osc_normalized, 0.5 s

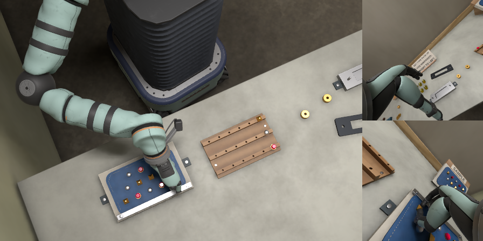R 560 -313 23, 5 -1 -100, 99 -16 5, 2, tips 14 29 91, 15 49 93, 6 38 53. L 493 266 295, 0 0 -100, -100 0 0, 81, tips 13 10 103, 18 -89 104, 3 -90 105. Base. Camera 702 -375 1265, -21 13 -97, 54 84 0

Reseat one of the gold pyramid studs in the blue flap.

[-0.001, 0.001, -0.027, 0.000, 0.000, 0.000, 1.00, 0.004, 0.001, 0.011, -0.002, 0.000, 0.006, 0.000, 0.000, 0.000, 0.001, 0.002, -0.001, 0.000, 0.000, 0.000, -1.00, 0.000, 0.000, 0.000, 0.000, 0.000, 0.000, 0.000, 0.000, 0.000, 0.000, 0.000, 0.000]
